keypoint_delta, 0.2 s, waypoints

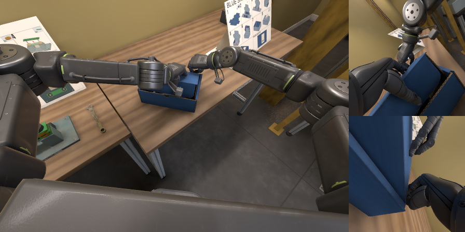R 85 443 521, -10 90 42, -94 -22 26, 0, tips 12 38 101, 21 41 105, 4 41 105, -8 35 51, -18 34 46. L 21 396 408, 15 96 25, -48 29 -83, 71, tips 13 3 105, 17 -82 106, 4 -79 105, -11 -79 102, -23 -77 91. Base. Head 6 57. Camera 511, 0 84 54, 100 0 0

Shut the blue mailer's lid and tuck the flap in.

R500501499499500501499500501t499499500i500500500m500500500r500500500l500500500 L502502504502496503489511481t499495501i501500500m500500500r500500500l499497498 B500500500
